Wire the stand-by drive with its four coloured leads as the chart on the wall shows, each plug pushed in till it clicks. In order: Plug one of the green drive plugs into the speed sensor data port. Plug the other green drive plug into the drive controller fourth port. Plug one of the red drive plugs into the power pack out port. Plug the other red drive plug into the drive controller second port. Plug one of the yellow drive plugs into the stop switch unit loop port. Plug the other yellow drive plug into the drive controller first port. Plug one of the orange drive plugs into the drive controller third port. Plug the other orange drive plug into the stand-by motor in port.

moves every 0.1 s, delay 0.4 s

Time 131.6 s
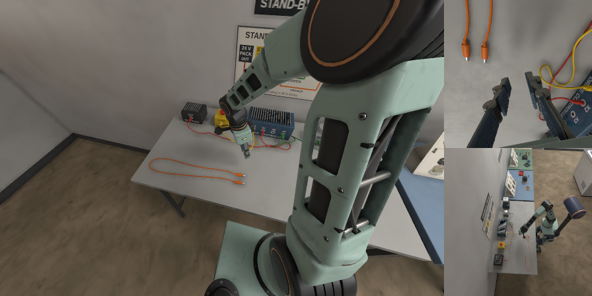C553 R529637349527596504480502598031e534509288

R495506486500510498500
R498503494500505499500
hold
hold
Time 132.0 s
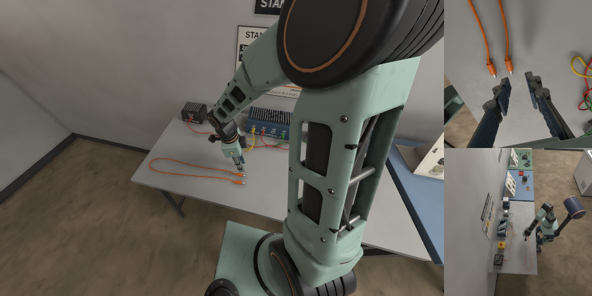C553 R525642337533594496510501599031e529510289

R498510501499498501500
R495521502499497501500
R496525502
R498522501
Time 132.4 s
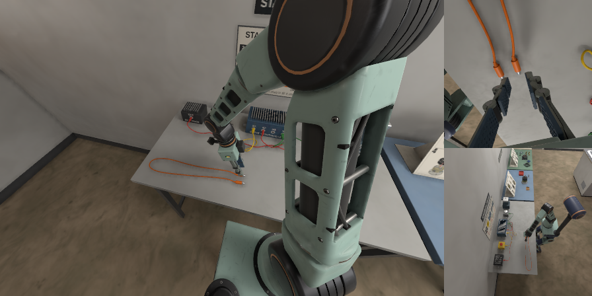C553 R524644333534594494520500598031e527511289

R500517500
R500511500
hold
R500502500
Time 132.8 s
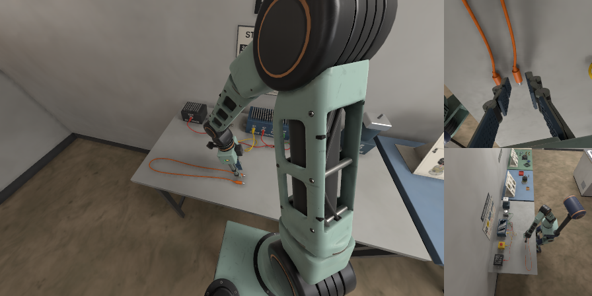C553 R522652334534594493517501599031e525514295

hold
hold
R500501500500500500490
R500500500500500500490
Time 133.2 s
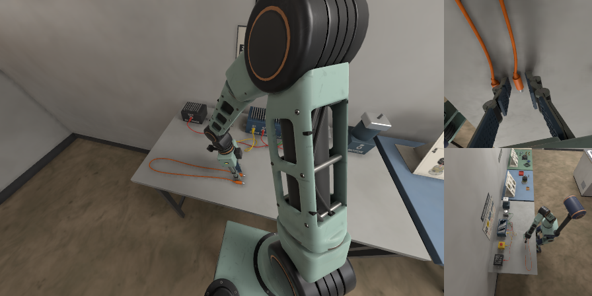C552 R522656334534594494517500599031e523517298

R500500500500500500490
R500500500500500500477
hold
hold
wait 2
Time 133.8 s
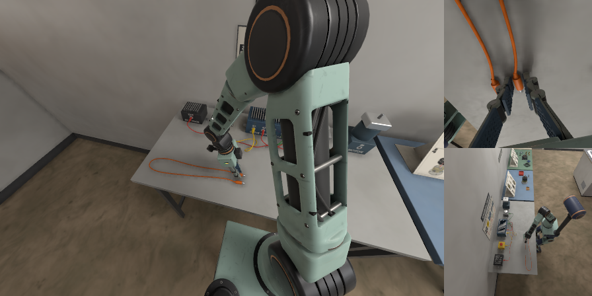C553 R522656334534594494517500599019e523517298

R501487500500498500500
R502473501500496500500
R509465506500491500500
R518467511500486500500
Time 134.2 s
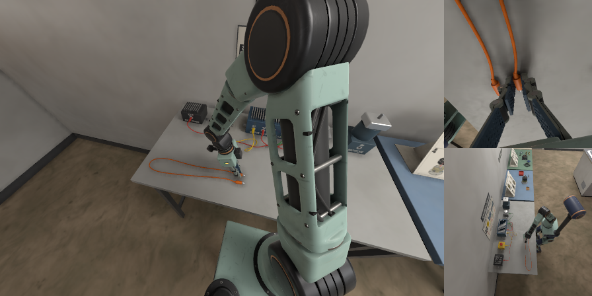C553 R522656334534594494517500599014e523517298

R528475518500480500500
R536483522500476500500
R538489524500475499500
R538491524500475499500
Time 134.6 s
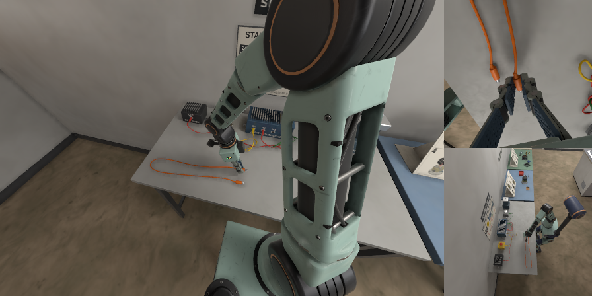C552 R525645336534594498507500600014e527512291

R538493524501474500500
R538495524501474500500
R536497523501475499500
R537499523500474499500
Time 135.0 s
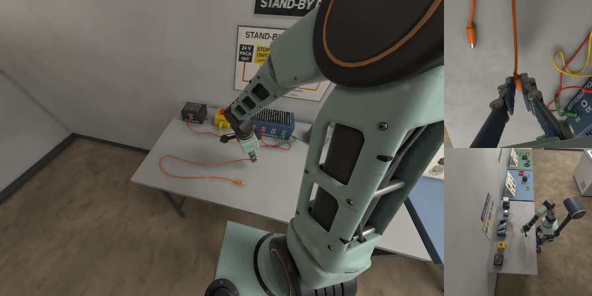C553 R540638345532594509473500596014e535507284

R536502522500475500500
R536504522501475500500
R536505523501474500500
R535506522501475500500
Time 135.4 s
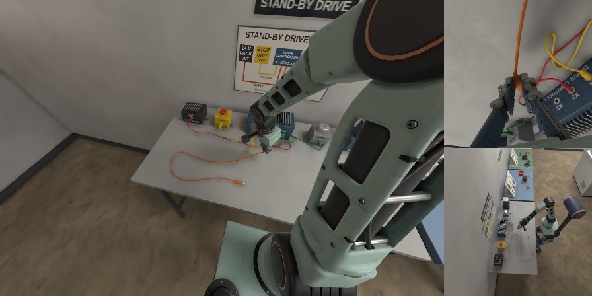C553 R556636355526594521438500579014e542506281

R532505520501477500500
R527504516501481500500
R519503512501486500500
R512502508501491500500
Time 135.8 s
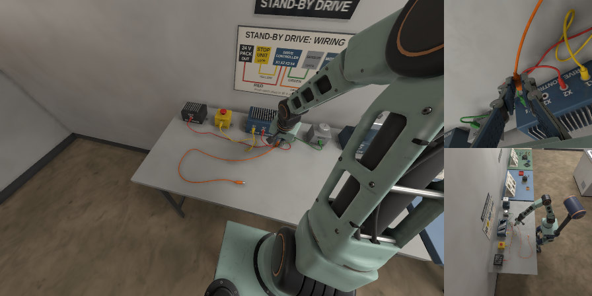C553 R572638365517594529414500550014e553508285

hold
hold
hold
R500500500
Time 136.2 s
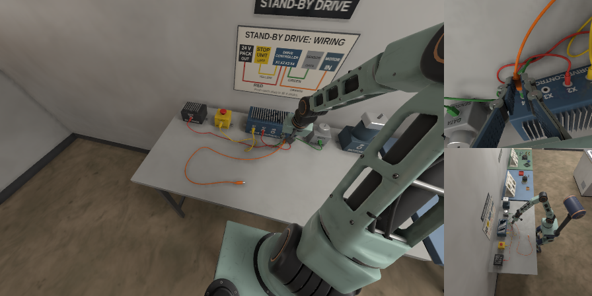C553 R582640371508594532404499527014e567512287

R499500501
R489502506500499500500
R478504513
R474510519
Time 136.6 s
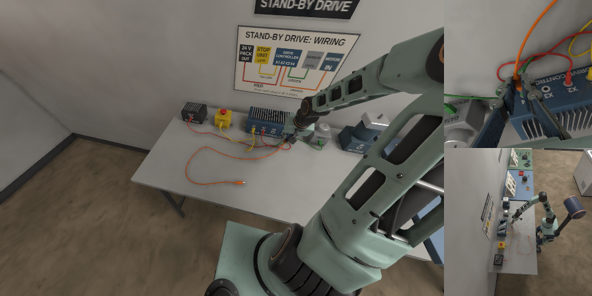C553 R582640371508594533403499525014e570513287

R477516521e491511526
R486515519500500499500e496511522
R494511515e499510516
R499505511e501507509
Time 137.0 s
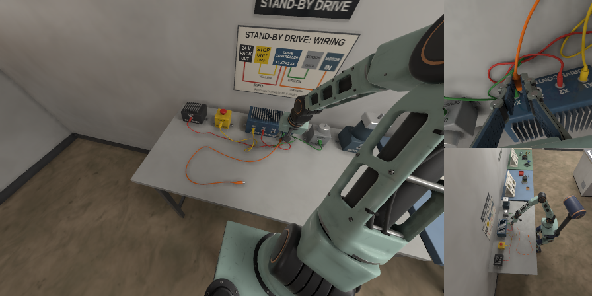C552 R576641375507594533403499524014e568514289

R502502510e502505506
R502500509
R502500509
R501500505
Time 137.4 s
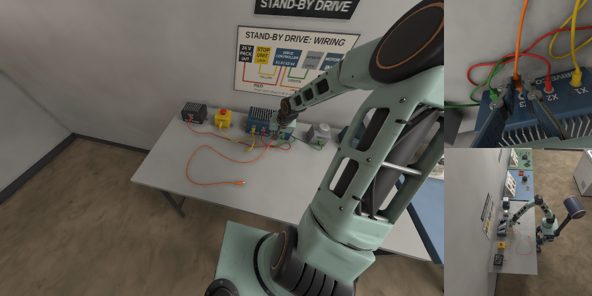C553 R571647383508594532403500524014e565518299

hold
R501500504
hold
hold
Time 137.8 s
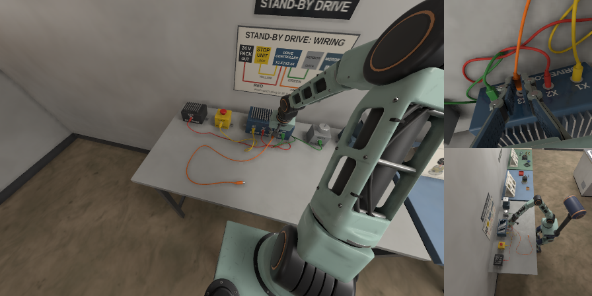C552 R572647386508594532403500524014e566520302

R501500502
R500499500
R501499502501500500500
R501499504
R501499507501500500500
R502498510502500500500
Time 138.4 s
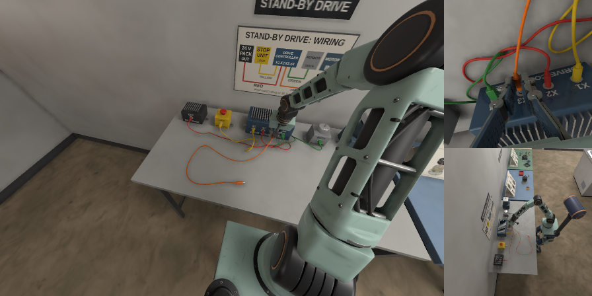C552 R572647386508594532403500524014e566520301

R502498512503500500500
R502497513
R503497516504499499500
R503497516
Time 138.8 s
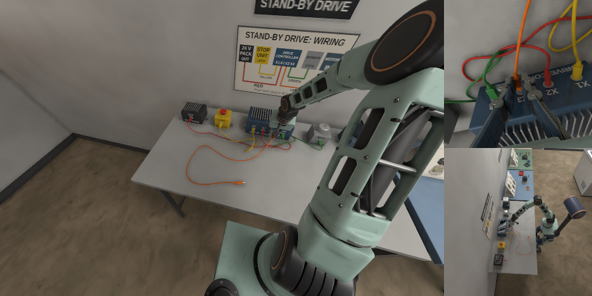C552 R572647387508594533403500524014e566520301

R502497515
hold
hold
R501498509503500500500
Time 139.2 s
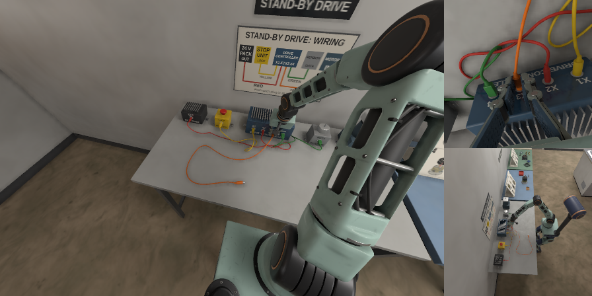C552 R573647389508594533403500524014e567522303

R500499503501500500500
R500500500
R499500498
R499500498
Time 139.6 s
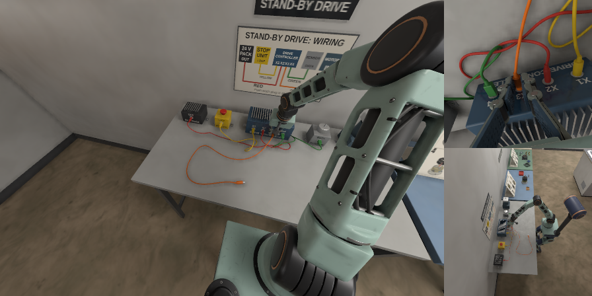C552 R573647389508594532403500524014e567522304

hold
hold
R500500499499500500517
R500500500
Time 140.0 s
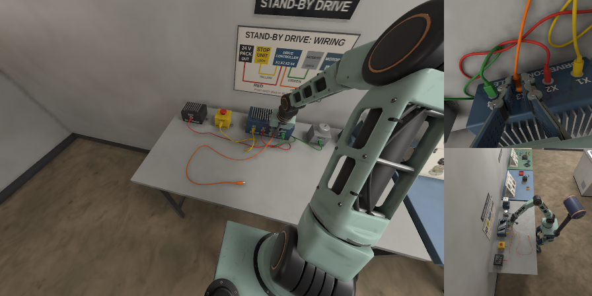C553 R573647388508594533403500524014e567521302

hold
hold
hold
hold
hold
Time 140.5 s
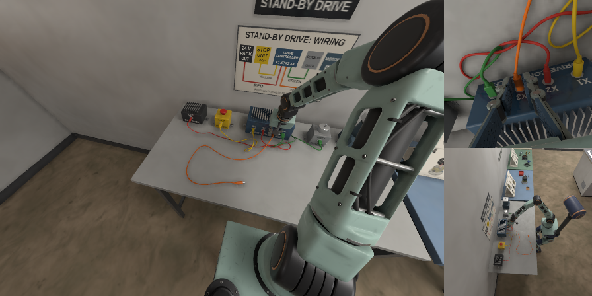C553 R573647388508594533403500524026e567521302

R499487497
R497475493500502500500
R491472484499507501500
R483477475498511502500
R477486470498515502500
R475494467497518501500
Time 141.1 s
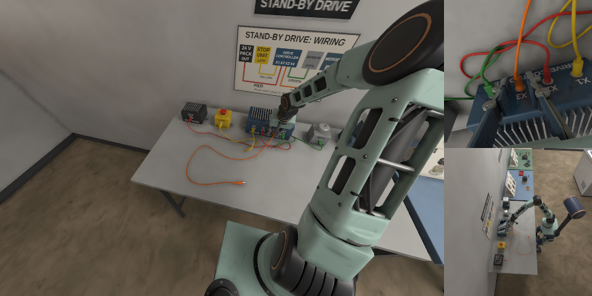C553 R572645388508594532403500524031e566520301

R474499467497519501500
R474499467497519501500
R475499466497518501500
R475499467498518500500
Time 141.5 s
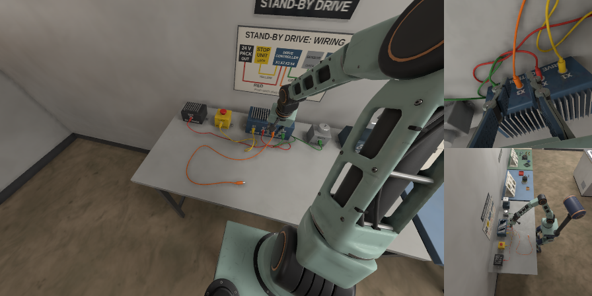C552 R566635378511595530408498539031e558512291

R474500467498519500500
R473501466498519500500
R475503467499519499500
R475505467499519499500
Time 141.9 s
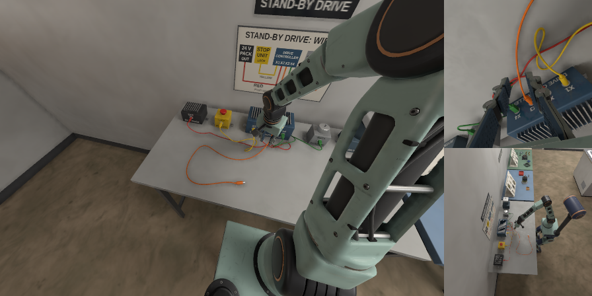C552 R555635364517596523423499563031e548508285

R474507466499519499500
R474508467500519499500e492500499
R474511467500519498500
R475513468500518498500
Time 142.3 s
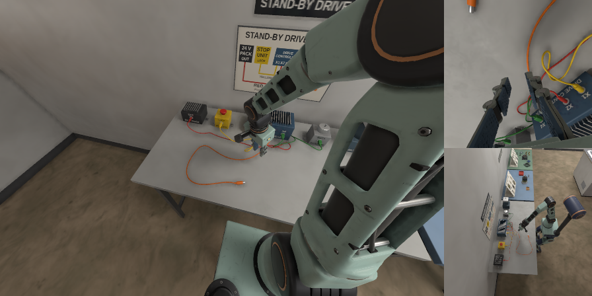C553 R544635349523596516443500582031e540505279

R476513470500517498500
R480511473500515498500
R485509480500512499500
R490506487500508500500
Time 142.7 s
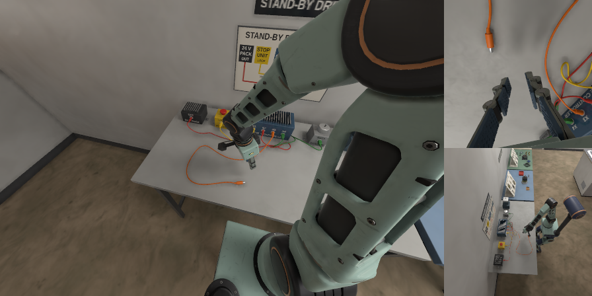C552 R533639335529595509469501595031e536505278

R495503494
R499501498500501500500
R500500500
hold
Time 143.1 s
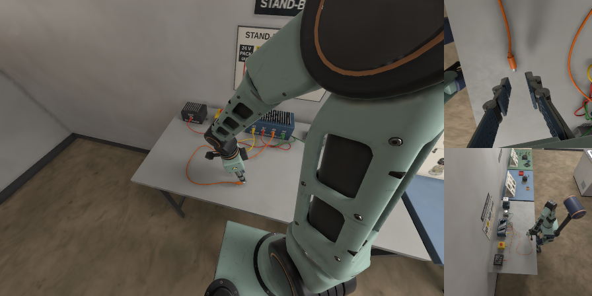C553 R524643324534594503490500600031e530507280

R499501501
R498510502500498500500
R496520502
R496524501500498500500
R497523501
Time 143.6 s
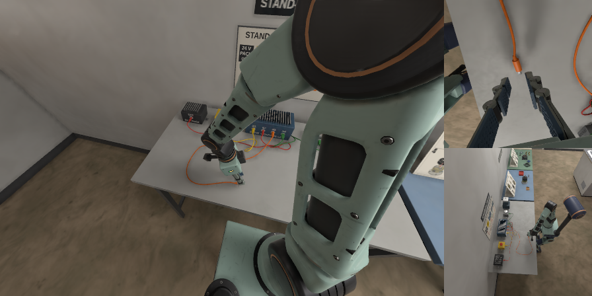C553 R523644322534594502494500600031e529507281

R500517500
R500511500
R500505500
R500502500
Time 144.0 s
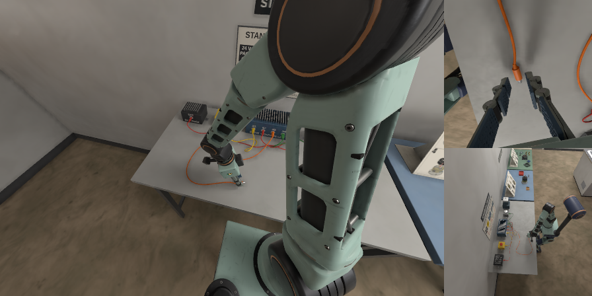C553 R522651323534594503491500600031e526510287

hold
hold
R500501500500500500490
R500500500500500500490
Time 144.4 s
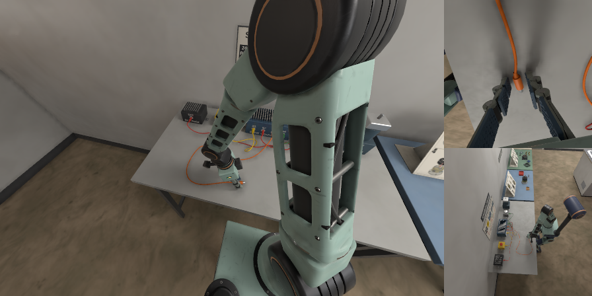C552 R521656323534594503491500600031e523513291

R500500500500500500490
R500499500500500500479
hold
hold
hold
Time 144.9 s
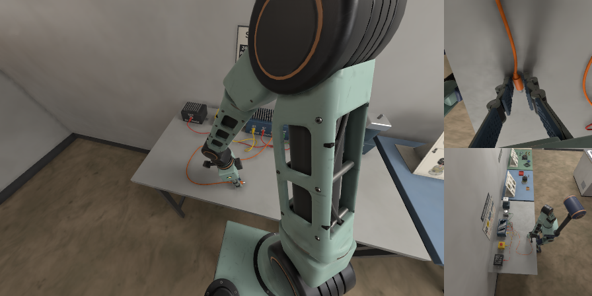C553 R521656323534594503491500600020e523513291

hold
R501487500500499500500
R503474501500497500500
R513467503500495500500
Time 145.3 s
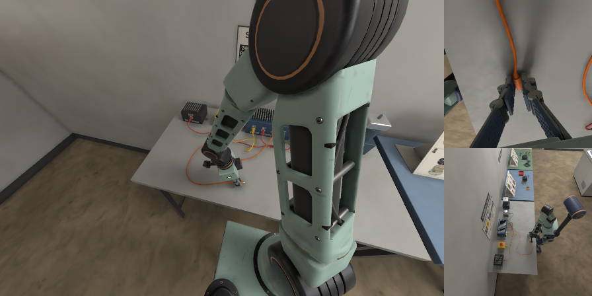C553 R521656323534594503491500600014e523512291

R525467507500492500500
R539476511500489500500
R549484513500487499500
R554490514500487499500
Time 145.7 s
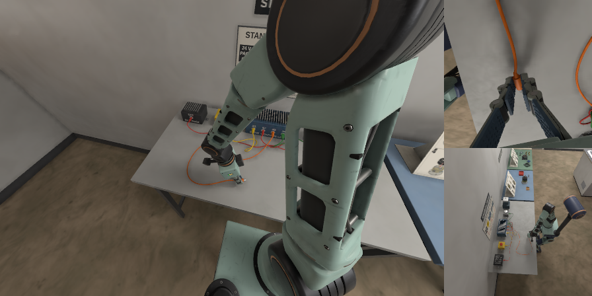C552 R522649323534594505487500599014e526509286

R554491515500487499500
R553492514500486499500
R553492515500486499500
R553492514501486499500
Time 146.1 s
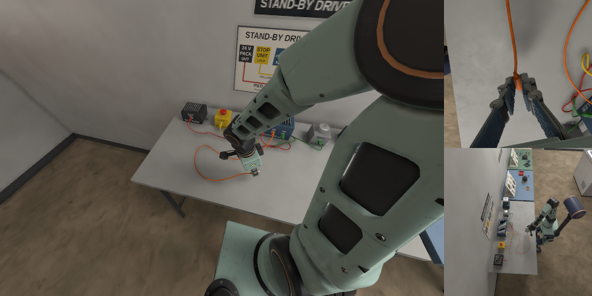C553 R540639328532594510471500596014e536504273

R553493514501487499500
R553495514501487499500
R555496515500486499500
R554497515500486499500
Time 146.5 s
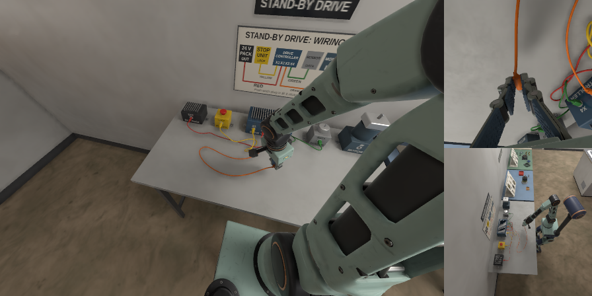C553 R563636334529594515452500588014e542502268

R554498514501486499500
R554500513501486499500
R553501514501485499500
R554503514500485499500
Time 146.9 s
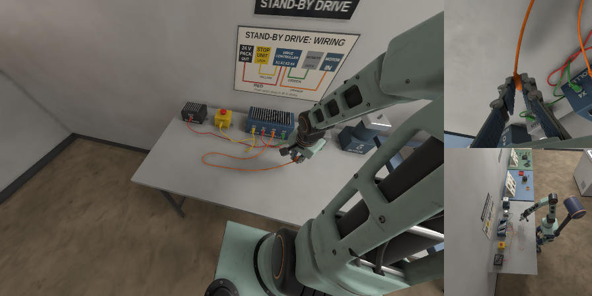C553 R586634340525594521436500576014e548503269

R554504514500485500500
R553504514501486500500
R553504513501486499500
R553505513501485499500
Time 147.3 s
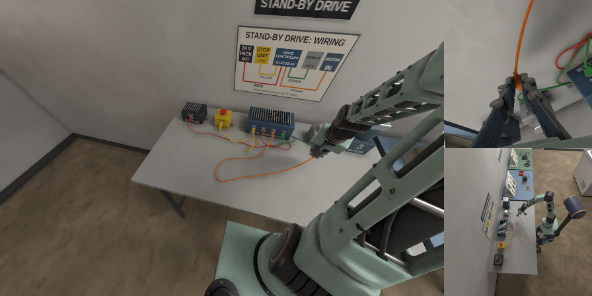C553 R610634346521594527421500561014e561506274

R552505514501486499500
R546505512501488499500
R537504510501490499500
R525502506501493499500
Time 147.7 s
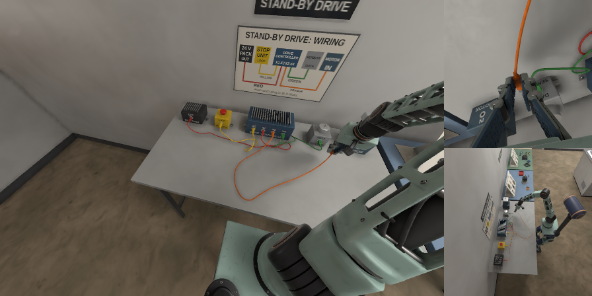C553 R633636352514594530410500543014e580513277

R515501503
R506500502500499500500
R502500501500499500500
R500500500
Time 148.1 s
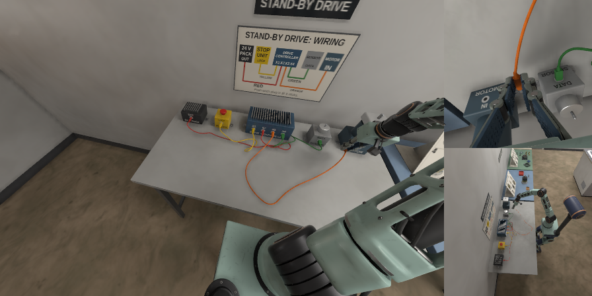C553 R651638357509594533404500526014e597524277

hold
hold
R510501498
R522503496
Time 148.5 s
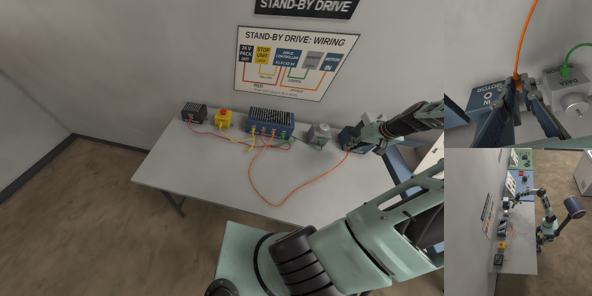C553 R653638357508594533403500524014e600527277

R534506493
R540508493
R537513495
R529518499
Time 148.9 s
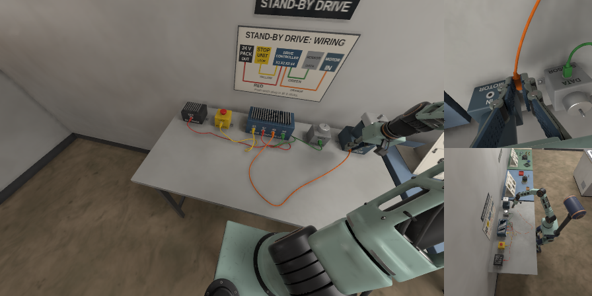C553 R656638357508594533403500524014e601527277

R518516503
R510510506
R504504508
R503501509500501499500
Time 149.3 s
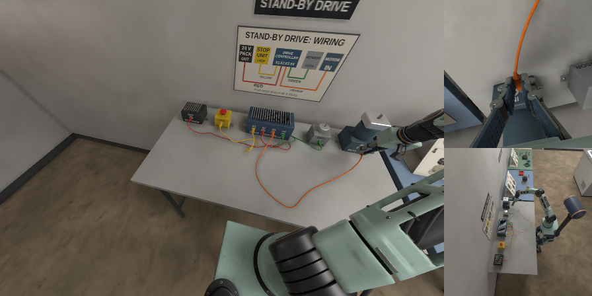C552 R672643354507594533403499524014e609537277

R502500509
R502500508
hold
R501500504
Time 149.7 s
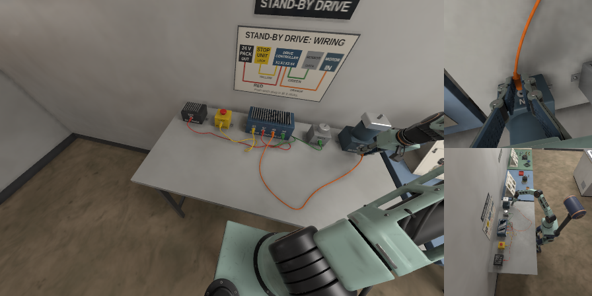C553 R676647357508594533403500524014e613543280

hold
hold
R500500504501500499500
R500500506502500499500
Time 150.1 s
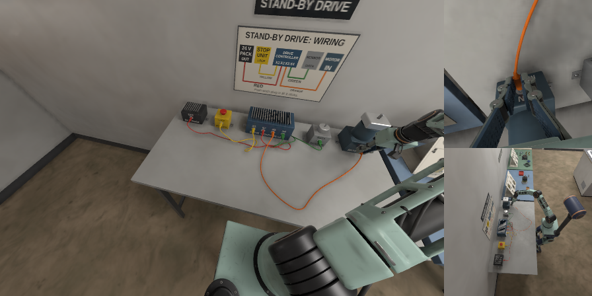C552 R676647360508594533403500525014e613545282

R500500507
R500499510502499499500
R501499513
R501499515503499499500
R501499517
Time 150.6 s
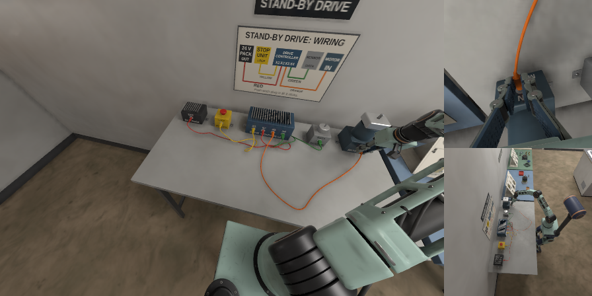C552 R676647360509594533403500525014e613544282

R501498516
R501499517
hold
hold
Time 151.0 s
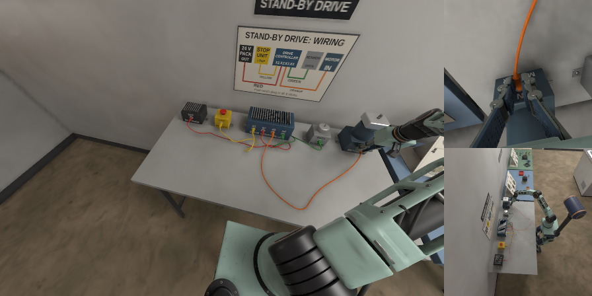C552 R677647362509594533403501524014e613545284

R500500510503500499500
R499500504501501500500
R499501501
R498501499
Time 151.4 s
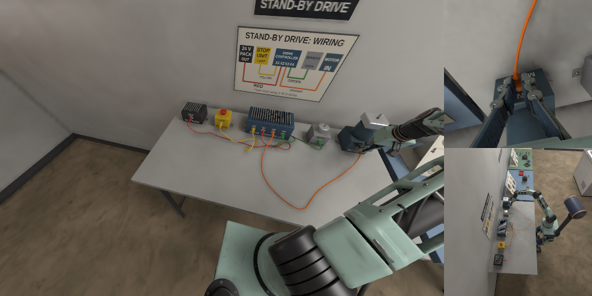C552 R677647362509594533403501524014e614546285

hold
hold
R498501499
hold
